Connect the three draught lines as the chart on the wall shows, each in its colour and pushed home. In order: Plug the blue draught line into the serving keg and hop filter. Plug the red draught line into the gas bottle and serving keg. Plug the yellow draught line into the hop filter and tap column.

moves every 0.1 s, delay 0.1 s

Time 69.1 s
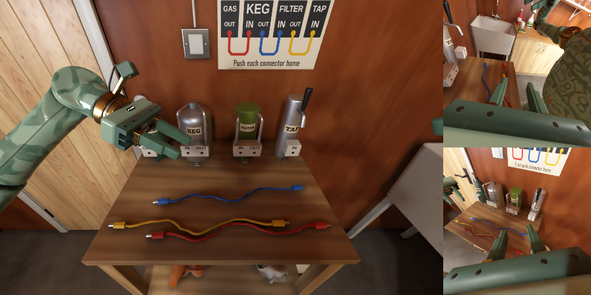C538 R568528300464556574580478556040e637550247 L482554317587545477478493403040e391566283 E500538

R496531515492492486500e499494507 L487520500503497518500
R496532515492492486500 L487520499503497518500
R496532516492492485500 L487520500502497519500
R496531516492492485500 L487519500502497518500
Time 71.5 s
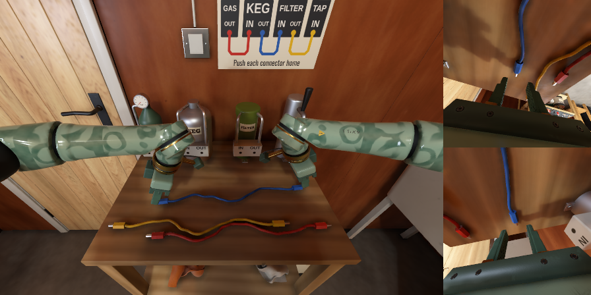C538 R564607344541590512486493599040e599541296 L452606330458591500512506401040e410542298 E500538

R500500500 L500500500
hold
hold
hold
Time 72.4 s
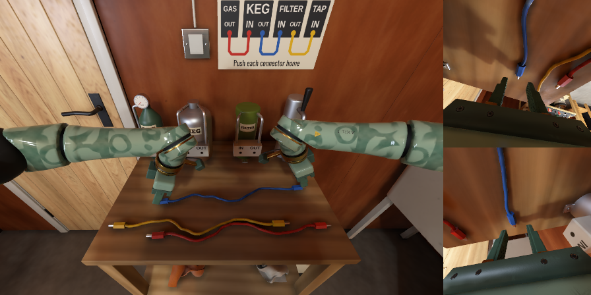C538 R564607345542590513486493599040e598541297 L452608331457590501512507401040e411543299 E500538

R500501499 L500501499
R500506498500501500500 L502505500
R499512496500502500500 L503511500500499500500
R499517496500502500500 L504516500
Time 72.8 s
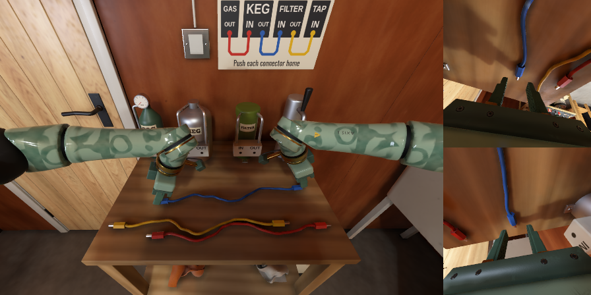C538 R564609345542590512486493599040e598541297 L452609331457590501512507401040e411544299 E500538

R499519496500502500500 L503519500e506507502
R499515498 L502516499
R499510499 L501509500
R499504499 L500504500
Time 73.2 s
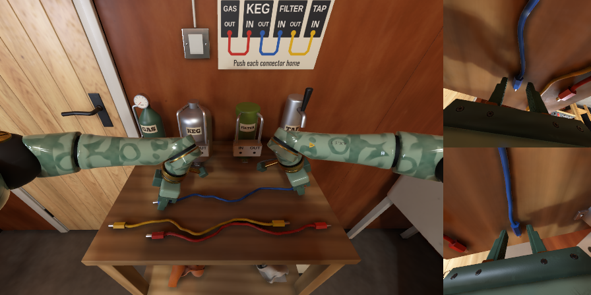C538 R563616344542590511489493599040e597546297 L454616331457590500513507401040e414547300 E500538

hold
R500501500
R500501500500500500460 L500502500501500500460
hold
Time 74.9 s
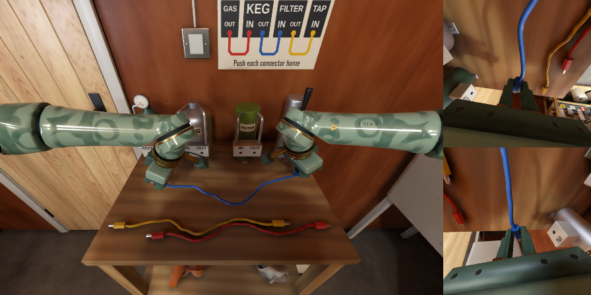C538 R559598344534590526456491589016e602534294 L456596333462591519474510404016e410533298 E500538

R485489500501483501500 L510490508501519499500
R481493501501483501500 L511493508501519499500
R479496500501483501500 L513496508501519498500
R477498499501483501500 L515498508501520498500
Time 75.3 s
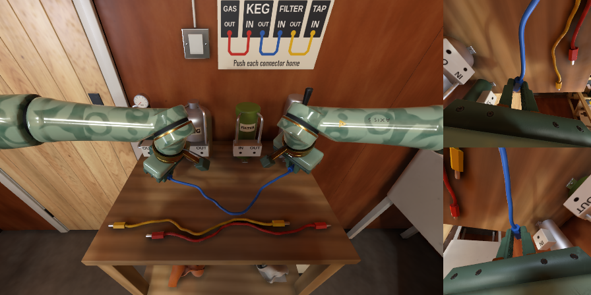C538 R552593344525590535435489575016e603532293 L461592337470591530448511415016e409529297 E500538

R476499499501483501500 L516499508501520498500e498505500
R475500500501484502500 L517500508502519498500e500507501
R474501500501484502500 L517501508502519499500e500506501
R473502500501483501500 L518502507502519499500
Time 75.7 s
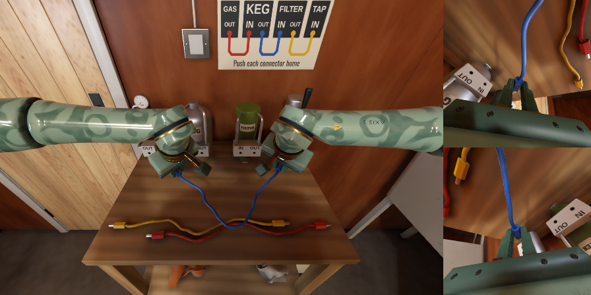C538 R542593344514590541419487557016e601533294 L468592341482591538426513434016e409531297 E500538

R472503500501483501500 L518502506501519498500
R471504500501483501500 L518503506501519498500
R471504501501483501500 L518505506501519499500
R473505505501483501500 L518506509502519499500
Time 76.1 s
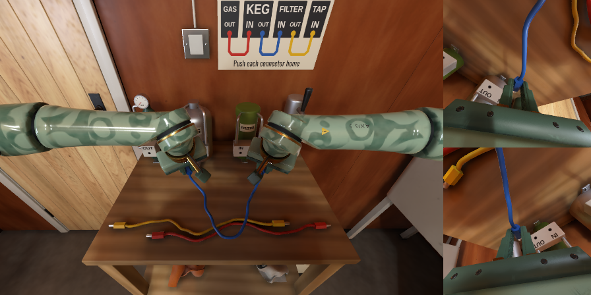C538 R530595344502590544407485534016e597534296 L476594344495590543410515458016e409533298 E500538

R474507510501483501500 L517507513502519498500
R477508519501483502500 L515509520501519498500
R481508524501484502500 L512510526501518498500
R487506524501488501500 L509508524502514498500
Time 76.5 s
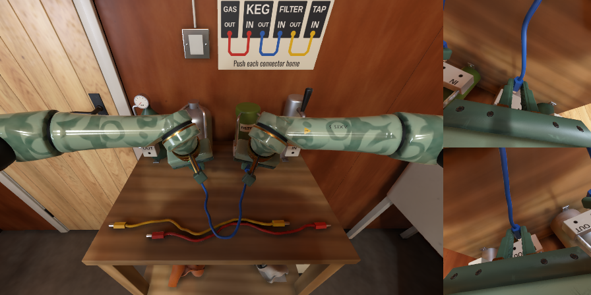C538 R519599350489589544402483509016e592538299 L482598351509590543402516486016e411538299 E500538

R492504519501492501500 L505505518501510499500
R496501510501496501500 L502502510
hold
L500499499501500500500
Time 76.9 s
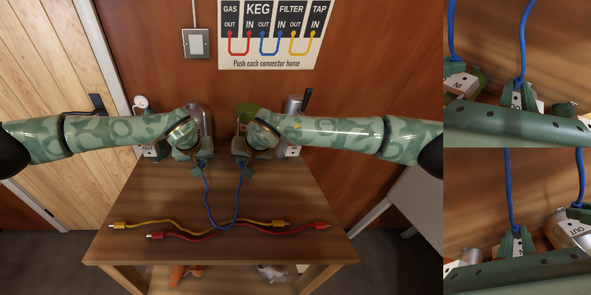C538 R515600357483589543402482498016e589541301 L484600358515589543402517498016e413541300 E500538

R501499499
hold
R500499500500500499500 L500500500
R501500502 L499499502
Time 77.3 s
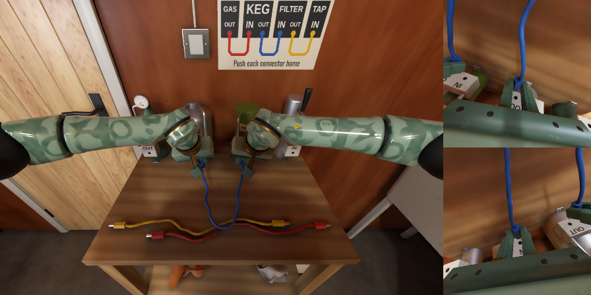C538 R516600357483589543402482499016e589541301 L484600358515589543402517498016e412541299 E500538

R501500504 L498499505
R502500507499500500500 L496499509
R502500510 L495499511501500500500
R501500509 L496499509
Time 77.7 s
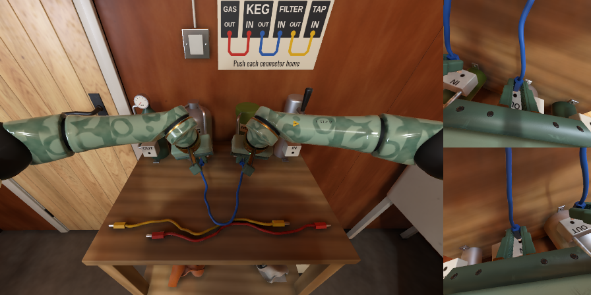C538 R516600359484589542401483499016e588541301 L483600361515589543401517498016e413541300 E500538

R500500507 L499499507
R500499506 L500499506
R500499505 L500499506
R500499504 L500499504
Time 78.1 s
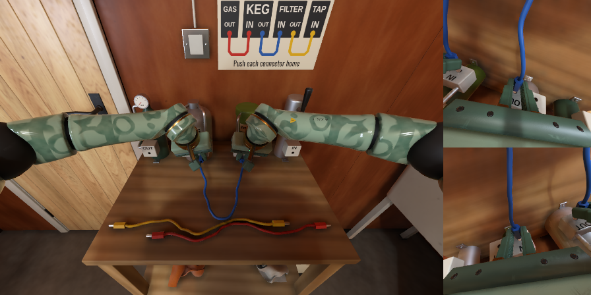C538 R516601363484589542401483498016e587541302 L482600364515589544401517498016e414542300 E500538

R500499504 L500499504
hold
hold
hold
R500498505 L500499505
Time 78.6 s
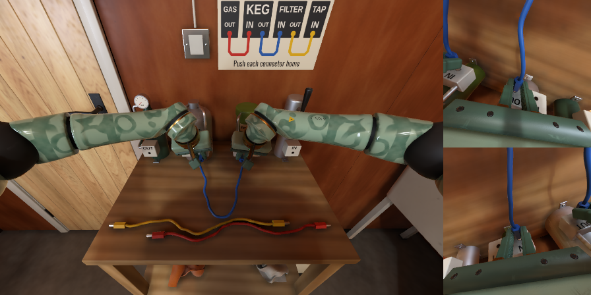C538 R516601364484589542401483499016e586542302 L482600365515589543401517498016e414542300 E500538

R501498508 L500499508
R501498510 L501499510
R501498510 L500499510
R500499512 L500499512
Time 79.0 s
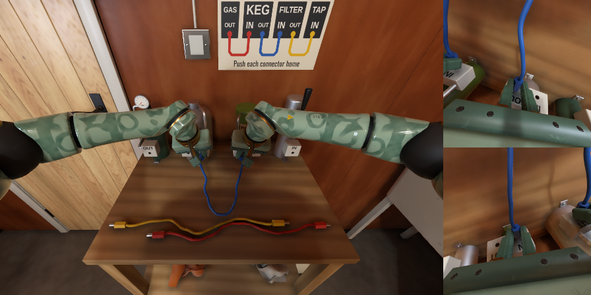C538 R516601366484590541401483498016e585542303 L482600367514589542401517498016e416542301 E500538

R500499514 L500499514
L500500514503500499500
hold
R501499505 L501499506
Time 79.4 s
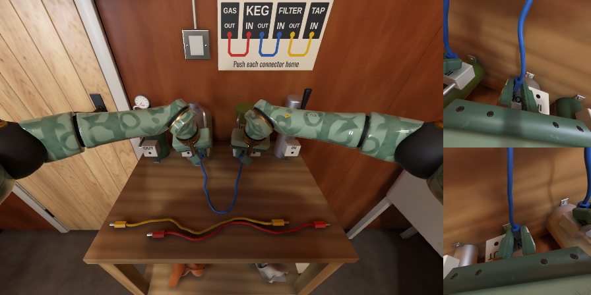C538 R516601368484590541401483499016e583542304 L482600369515589542401517498016e417542302 E500538

R501499501 L501499502
R501498499 L501499499
R500498497 L501499498
L501499498
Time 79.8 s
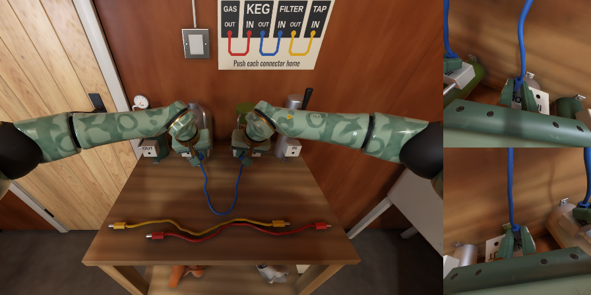C538 R516601366484589542401483498016e585542302 L482600367515589544402518498016e416542300 E500538

hold
R501498497
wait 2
R500498499 L500499500
R500498501500500500524 L500499502500501500524
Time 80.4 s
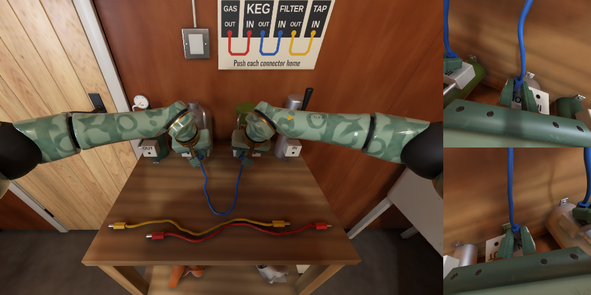C538 R516601366484589542401483498016e585542302 L482600367515588544402518498016e415542300 E500538

hold
R501498501
hold
R500499498 L500498498500499500500
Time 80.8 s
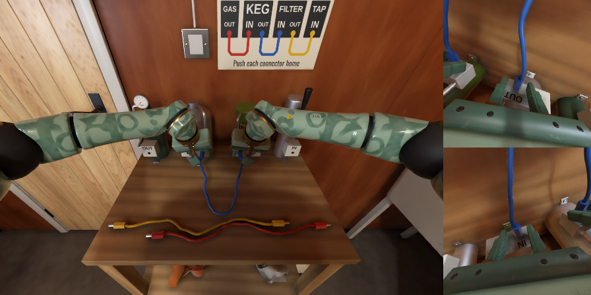C538 R516601367484589542402483498040e584542302 L482600368515588544402518499040e416542301 E500538

R500494492500502499500 L500494492500497500500
R502489485500505499500 L500489485499495501500
R505486478499510500500 L497485477499490501500
R509486474499514500500 L495485472499485501500
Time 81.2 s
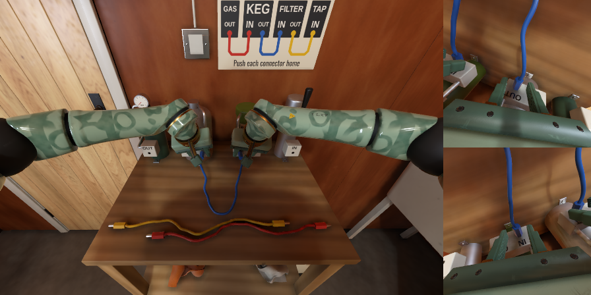C538 R517598362487589543401484504040e586540302 L482597364512589544402517493040e415540300 E500538

R514488472499516499500 L493488470498483501500
R518491472498517499500 L492491469498482501500
R520494472498518499500 L491494469498481501500e497492498
R521496472498518499500 L490496468498480501500
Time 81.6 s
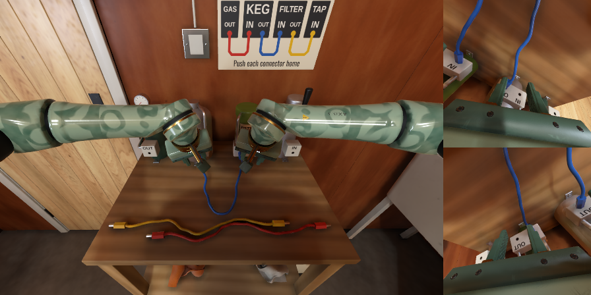C538 R523593351498590544405484527040e591534300 L479592351500589545407517468040e412534299 E500538

R522498472499518499500e511496494 L489497469498481502500
R523499472498518499500 L489498469498481502500
R523500473498518499500 L489500469498481501500
R524502475498518499500 L489502470498481501500
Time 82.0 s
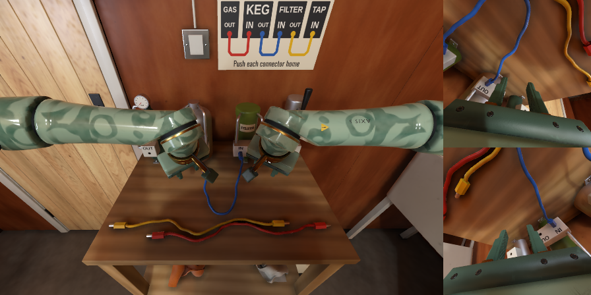C538 R533592340510591541415486551040e596532297 L475591338487590541419515443040e412531298 E500538

R524504475498518499500 L488504472497480502500
R525506475498518499500 L488505473497480502500
R526507476499518499500 L488506473498481501500
R526507476499518499500 L487507473498481501500
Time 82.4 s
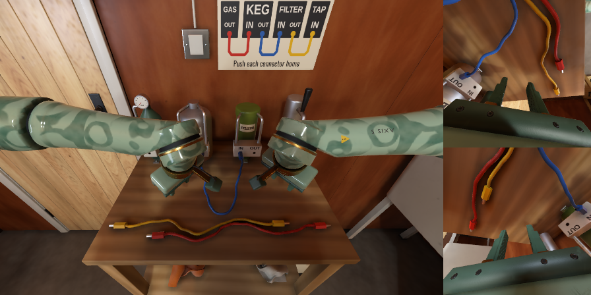C538 R544594329521591536432488572040e601531294 L470593326476591534439512422040e412529298 E500538

R526508476498518498500 L487508474498481502500
R526509477498518499500 L488508475498481502500e500510502
R526509477498518499500 L488509475498481501500
R526509478498518499500 L488509475498481501500
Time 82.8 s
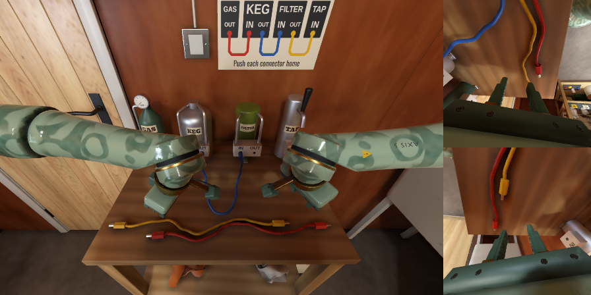C538 R555597319531591527453490588040e607531290 L465596315466591523463510408040e412531298 E500538

R524509479499518499500 L488509476498481501500
R523512481499517499500 L490511479499481501500
R519517487498517499500 L492516485499482501500
R514520494498515499500 L494520492498484501500
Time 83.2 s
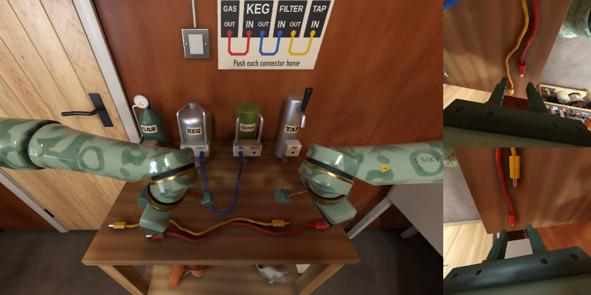C538 R565602311537591517477492597040e613534286 L460601306461591512491509401040e410536298 E500538

R508519499499511499500 L496520498498488501500
R503516502500507499500 L498516502499493501500
R501509502 L499508502500497500500
hold
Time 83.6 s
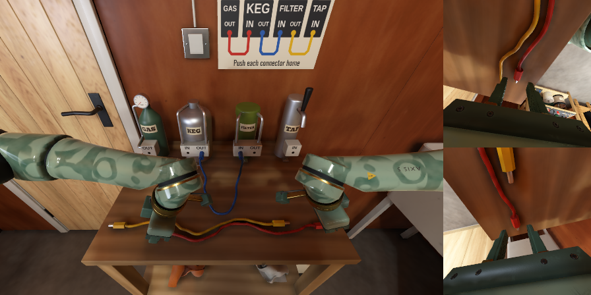C538 R568610311541591509492493599040e613539286 L459609305459591503506506400040e410543299 E500538

L500500499
hold
R499500500 L500501500
R498503500 L500504500
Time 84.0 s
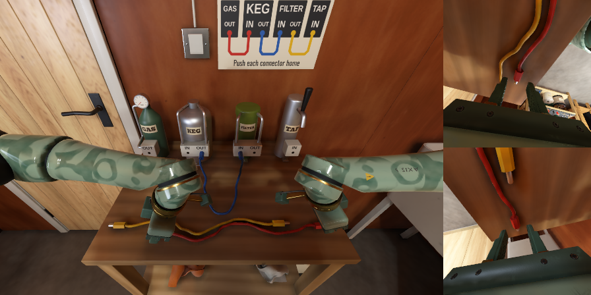C538 R568610311541591510492493599040e613540286 L459609305459591503506507400040e410544299 E500538

R498506500500501501500 L500507500
R498510500 L500511500
R498512499 L501514500501500500500
R499511499 L500512500
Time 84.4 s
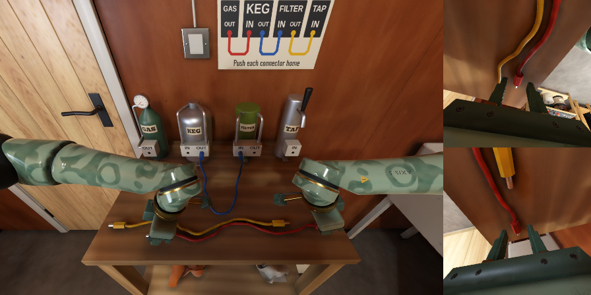C538 R568614311540591509493493600040e612542287 L459613305459591503506507400040e410546299 E500538

R500507499 L500507500
R500503499 L500503499500500500500
hold
hold
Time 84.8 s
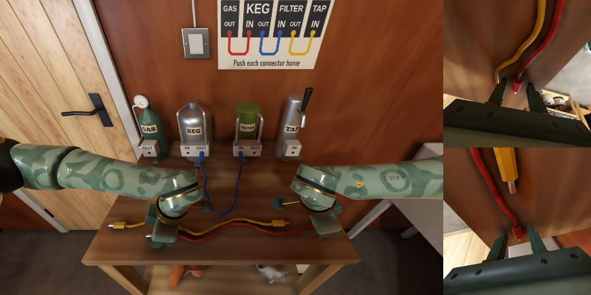C538 R567617311540591509493493600040e612544287 L459616305459591504506507400040e411548299 E500538

R500499500500500500460 L500499500500500500460
hold
hold
L500500499
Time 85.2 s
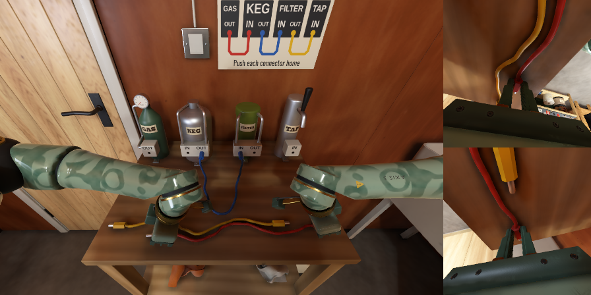C538 R567616311540591509493493600016e612544287 L459616305459591504506507400016e411548299 E500538

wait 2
R499491500500498500500 L499491500500502500500
R496481500500496500500 L497480501500505500500
R490470502501491501500 L493469503501509499500e489479495
R483463506501487501500 L489464507501513499500
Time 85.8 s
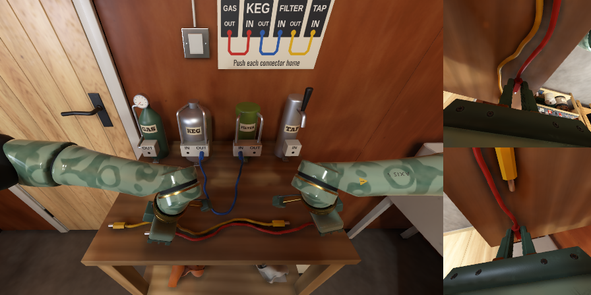C538 R567613311540591510490493599016e612541287 L458612305459591505503507400016e410545298 E500538

R475464509500485501500 L483465510501517499500
R469469511500483500500e483485512 L480470513501518499500
R464474513501483501500e478487514 L479474516501519499500
R462478515502483501500e476486514 L480478517501519499500
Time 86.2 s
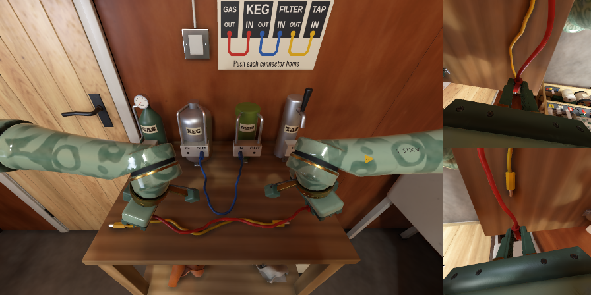C538 R557598315535592519468492594016e607533290 L452598310463592516480509403016e401534293 E500538

R460482516501482501500e474488514 L481483519501518499500
R458486518501482501500e473493514 L483487521501518499500
R455491520501483501500 L485491524502518499500
R453494521502483502500 L488494525502519499500
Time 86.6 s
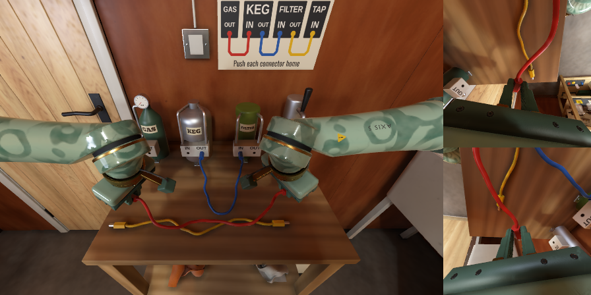C538 R540591322528592529445490583016e595528296 L443591318470592526453510412016e390528285 E500538

R453497521502482502500 L490497525502519499500
R453499520501482502500 L493499524502519498500
R453500519501482502500 L495500522502518498500
R453501518502482502500 L497501520502518499500
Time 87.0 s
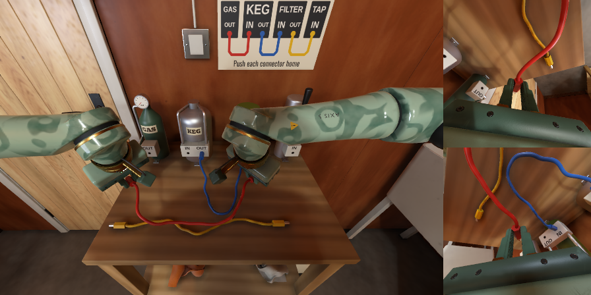C538 R519589331517592536426488566016e581528302 L438589329480592535430512429016e384529279 E500538

R453502516502483502500 L499502519501518499500
R453504515501483502500e469512506 L500504518501519498500
R452506514501482501500e468516505 L500505517502519498500
R452508514502482501500e467516503 L500507516502518498500
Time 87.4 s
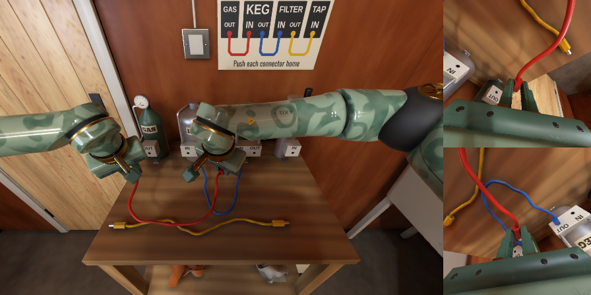C538 R498590338506592540411486544016e566531305 L437590338492591540414514451016e381532276 E500538

R455510516502482502500e469514501 L500509517502518499500
R458512519502483502500e471516499 L499510520502518499500
R462515526502483502500 L499512525501518498500
R468515530502484502500 L500513529501517498500
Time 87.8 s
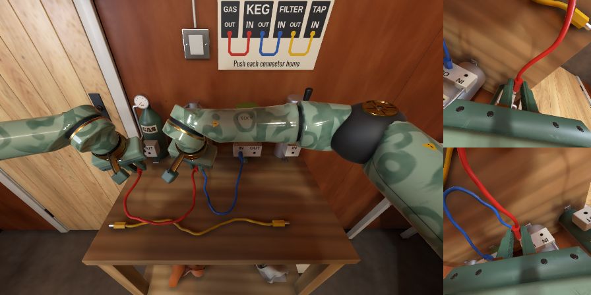C538 R476595346492591541403484516016e549539305 L437595348506590542403516481016e380537276 E500538

R478513526501487502500 L500511525502513499500
R488509519501491501500 L500506518502509499500
R495504510 L500502508
L500500502500501500500
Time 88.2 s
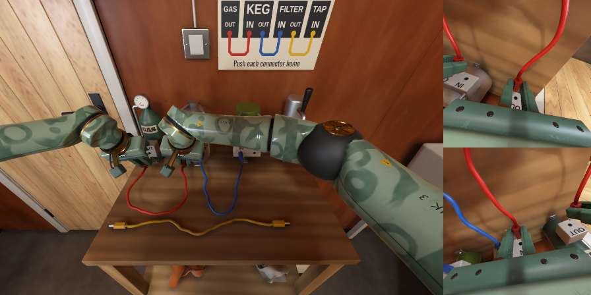C538 R468600355484590540401483500016e542544303 L437600356515590541402517498016e382539278 E500538

hold
hold
hold
hold
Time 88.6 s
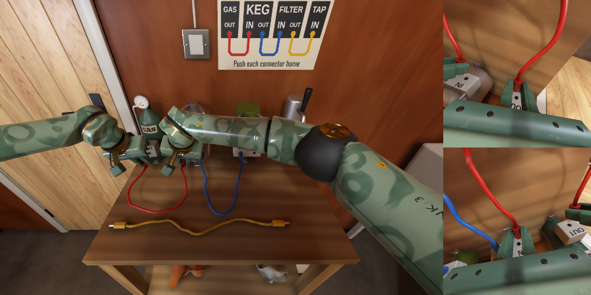C538 R467601356484590540402483499016e542544303 L437600357515590541402517499016e382540279 E500538

R501500502 L499499502
R503500504 L497499505
R504500506500499500500 L495500507501501500500
R504499508 L495500508
R502499507 L496500508
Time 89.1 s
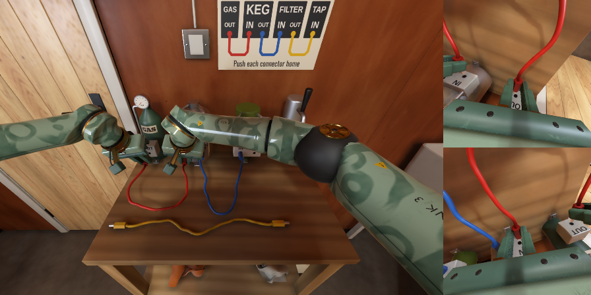C538 R468601358484590540402483498016e542545303 L435600359516590541402517500016e383540279 E500538

R501499506 L499500507
R500500505 L500499506
R500499505 L500499505
R500499504 L500499504
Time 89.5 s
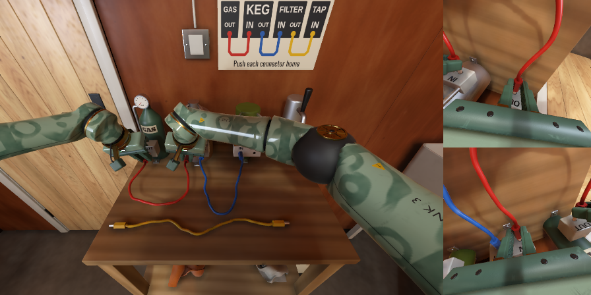C538 R469601361483590540402483498016e541545303 L434600363516590541402517500016e384540281 E500538

R500499504 L501499503
hold
L501499502501500500500
hold
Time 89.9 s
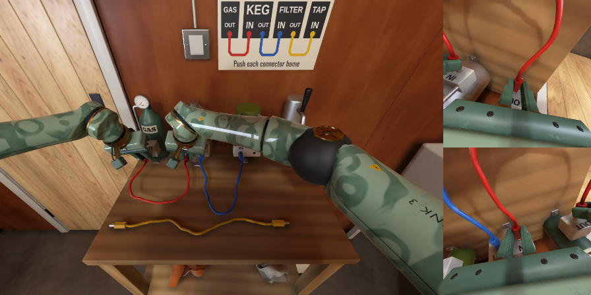C538 R469601362484590539401483498016e539545303 L434600364515590541401517499016e385540282 E500538

hold
R500500505 L500499504
R500500508 L500499508
R500500510 L501499510
R500500510 L501499510
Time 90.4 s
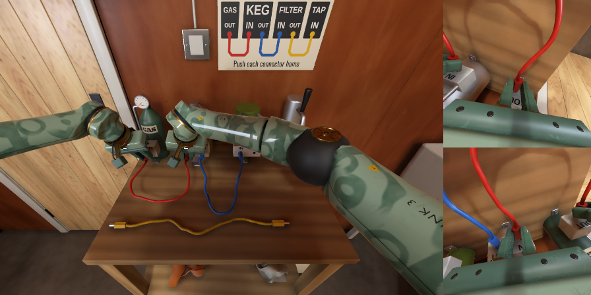C538 R469601364483590539402483498016e538545303 L434600365515590541401517499016e386540283 E500538

R500500512 L501499512
R500500514 L500499514
hold
hold
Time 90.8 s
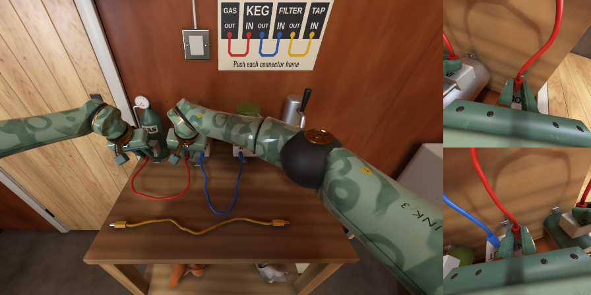C538 R469601366484591538401483499016e535546302 L434600368515591540401517499016e387541285 E500538

R500500506 L501499506
R500500502 L501499501
R500500499 L501499498
R500499497 L501499497
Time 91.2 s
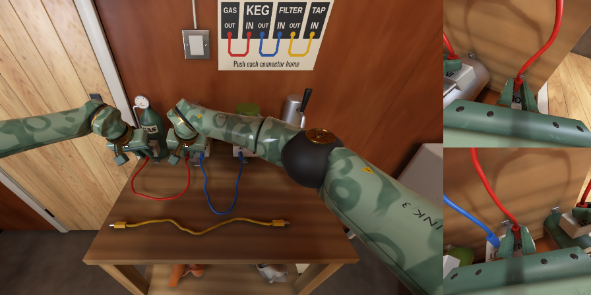C538 R469601365484591539401483498016e537546302 L434600367515590541401517499016e387541284 E500538

L501499497
hold
L501498497
hold
hold
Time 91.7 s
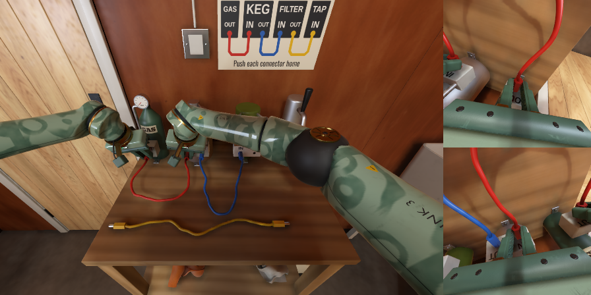C538 R469601364483590540402483498016e538545302 L434600366515590542401517499016e386540282 E500538

R500499499 L501498499
R500499501500500500524 L501498501500500500524
R500499502 L501498502
hold
hold
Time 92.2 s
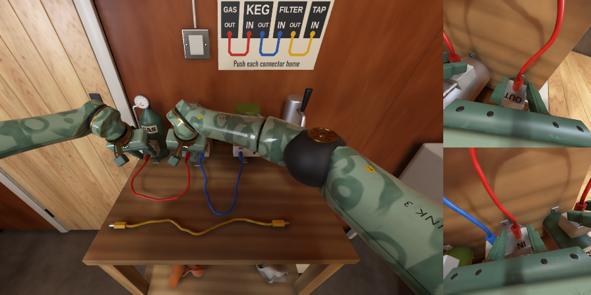C538 R468601365483590540402483498040e537546302 L434600367515590542401517500040e387541283 E500538

R501498498 L500499498
R501493491500502500500 L500494491500498500500
R503488484500505500500 L500489483499496500500
R509485477499509500500 L500486476499491501500
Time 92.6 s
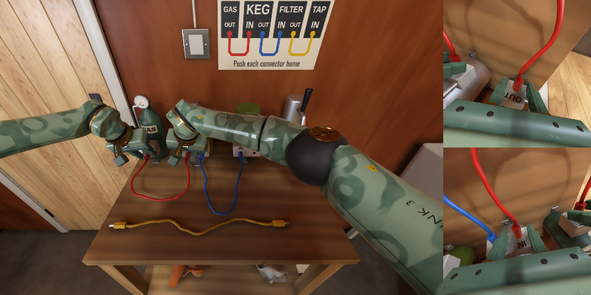C538 R469600364484590540402483499040e538544302 L434599365515590542401517498040e386540282 E500538

R516484473499514499500 L499485472499486501500
R523487471499517499500 L499488470499483501500
R527491471499518499500e524487503 L499492470498482501500
R530494471498519499500e524490502 L499495470498481501500
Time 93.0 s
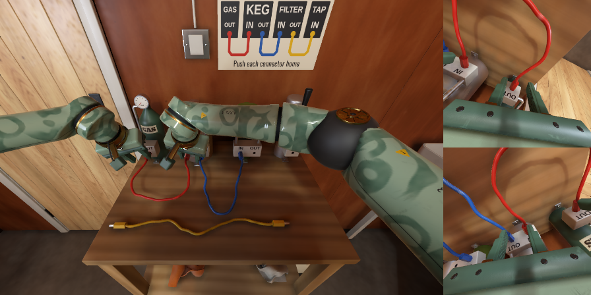C538 R475594354492590542403483517040e547537304 L434593355506590543403516480040e381536277 E500538

R532496472498519499500 L499496470498481501500
R533498472498519499500 L498497471498481502500
R534498472498519498500 L498498472498481502500
R534499473498519498500 L498500473498481501500
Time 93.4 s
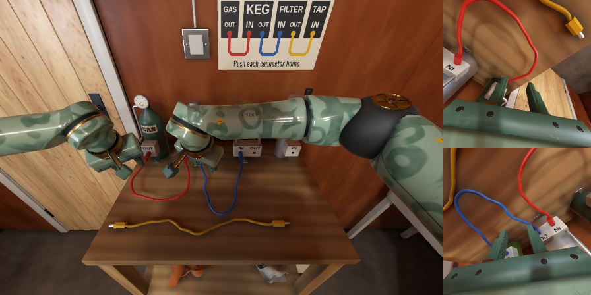C538 R489592342504591541411484544040e557533305 L434591342493591542413515454040e380533275 E500538

R535500475498519499500 L497501474498481501500
R536502476498519499500 L497501475498481502500
R536502476498519498500 L498502475498482502500
R536503477498519498500e521501498 L498503476498482501500
